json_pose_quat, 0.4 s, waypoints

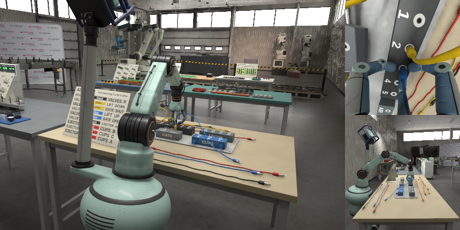R 577 99 58, 0 0 -100, 97 -25 0, 28, tips 0 -23 133, 19 11 132, -19 11 132. Base. Camera -807 -483 510, 89 39 -25, 41 -91 3
{"arm": {"position": [0.577, 0.099, 0.058], "rotation": [0.000, -0.792, -0.610, 0.000], "gripper": 0.028, "thumb": [0.000, -0.023, 0.133], "index": [0.019, 0.011, 0.132], "middle": [-0.019, 0.011, 0.132]}, "base": [0.000, 0.000, 0.000]}

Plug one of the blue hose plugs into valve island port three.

{"arm": {"position": [0.564, 0.086, 0.188], "rotation": [0.010, -0.773, -0.634, 0.008], "gripper": 0.034, "thumb": [0.000, -0.025, 0.133], "index": [0.022, 0.013, 0.133], "middle": [-0.021, 0.012, 0.133]}}
